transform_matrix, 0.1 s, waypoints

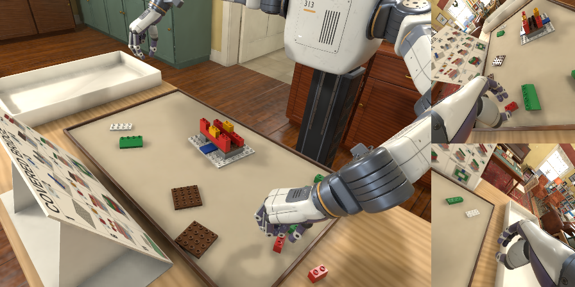R 520 -393 181, -1 -1 -100, 98 -22 0, 17, tips 15 30 124, 24 63 125, 7 63 125, -10 40 66, -21 39 60. L 681 300 54, 0 0 -100, -33 94 0, 27, tips 15 -25 124, 24 -68 125, 7 -67 125, -10 -41 66, -22 -39 60. Base. Camera 1029 460 519, -57 -57 -59, -72 69 3
right matrix: 0.221 0.975 -0.005 0.520 0.975 -0.221 -0.006 -0.393 -0.007 -0.004 -1.000 0.181; gripper: 0.017; thumb: 0.015 0.030 0.124; index: 0.024 0.063 0.125; middle: 0.007 0.063 0.125; ring: -0.010 0.040 0.066; little: -0.021 0.039 0.060
left matrix: -0.943 -0.332 -0.003 0.681 -0.332 0.943 0.001 0.300 0.002 0.002 -1.000 0.054; gripper: 0.027; thumb: 0.015 -0.025 0.124; index: 0.024 -0.068 0.125; middle: 0.007 -0.067 0.125; ring: -0.010 -0.041 0.066; little: -0.022 -0.039 0.060
base: 0.000 0.000 0.000

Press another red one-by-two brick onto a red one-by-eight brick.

right matrix: 0.210 0.978 0.001 0.519 0.978 -0.210 -0.007 -0.392 -0.006 0.002 -1.000 0.181; gripper: 0.018; middle: 0.007 0.063 0.126; ring: -0.010 0.041 0.065; little: -0.022 0.040 0.059
left matrix: -0.943 -0.333 -0.002 0.681 -0.333 0.943 0.001 0.300 0.002 0.002 -1.000 0.038; gripper: 0.028; thumb: 0.015 -0.026 0.124; index: 0.024 -0.069 0.125; little: -0.021 -0.039 0.060
